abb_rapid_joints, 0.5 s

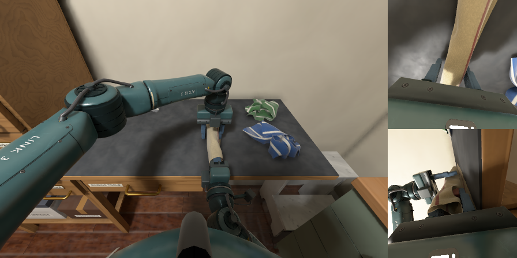R joints -4 14 -47 121 -69 -53 157, 437 -66 897, 100 0 -1, -1 0 -100, 35. L joints 88 -6 -95 53 -89 86 -121, 528 -65 885, 0 1 -100, 0 -100 -1, 50. Torso joints 357. Base. Head 0 42. Camera 113 0 1291, 74 0 -67, 0 -100 0
T_ROB_R: MoveAbsJ [-3.9,14.0,-47.5,120.8,-68.5,-53.3,157.2], vmax, fine, tool0;
T_ROB_R: g_MoveTo 34.7;
T_ROB_L: MoveAbsJ [87.8,-5.6,-94.6,53.2,-89.5,85.6,-121.4], vmax, fine, tool0;
T_ROB_L: g_MoveTo 49.7;
Set_torso [356.7];
Set_base [0.0,0.0,0.0];
Set_head [0.1,42.1];

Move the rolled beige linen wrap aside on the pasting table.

T_ROB_R: MoveAbsJ [-3.9,14.0,-47.5,120.8,-68.7,-53.2,157.4], vmax, fine, tool0;
T_ROB_R: g_MoveTo 25.2;
T_ROB_L: MoveAbsJ [87.8,-5.5,-94.6,53.3,-89.5,85.6,-121.3], vmax, fine, tool0;
T_ROB_L: g_MoveTo 43.7;
Set_base [-0.1,0.0,0.0];
